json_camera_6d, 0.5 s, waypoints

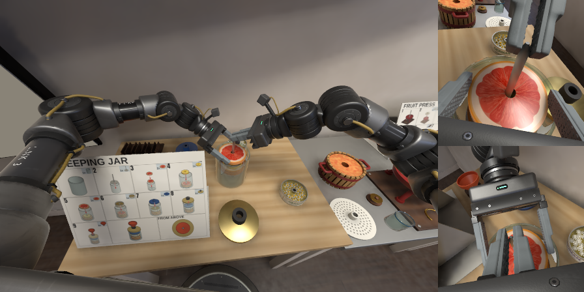R 56 -32 521, -75 16 64, 42 -64 64, 8. L 48 18 572, 79 61 10, -41 64 -65, 97. Base. Head 5 45. Camera 579, 0 -70 -71
{"right": {"position": [0.056, -0.032, 0.521], "rotation": [-0.511, -0.751, -0.418, 0.416, -0.641, 0.644], "gripper": 0.008}, "left": {"position": [0.048, 0.018, 0.572], "rotation": [0.459, -0.468, -0.755, -0.411, 0.641, -0.648], "gripper": 0.097}, "base": [0.000, 0.000, 0.000], "head": [0.091, 0.789]}

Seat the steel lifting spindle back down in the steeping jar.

{"right": {"position": [0.055, -0.055, 0.496], "rotation": [-0.509, -0.750, -0.423, 0.414, -0.644, 0.644], "gripper": 0.000}, "left": {"position": [0.047, 0.014, 0.568], "rotation": [0.465, -0.459, -0.757, -0.412, 0.645, -0.644], "gripper": 0.094}, "base": [0.000, 0.000, -0.001], "head": [0.091, 0.789]}
